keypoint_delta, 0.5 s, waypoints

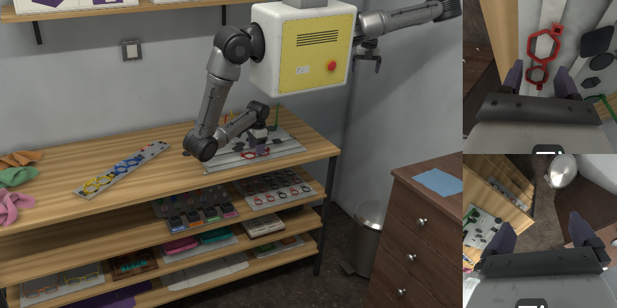R 608 653 1863, 0 100 0, 98 0 -18, 94. L 112 909 1587, 0 100 0, -40 0 92, 57. Base. Camera 959, 0 51 86, 100 0 0

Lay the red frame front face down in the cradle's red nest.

R500500500 L500522499503500493496500507 B500500500
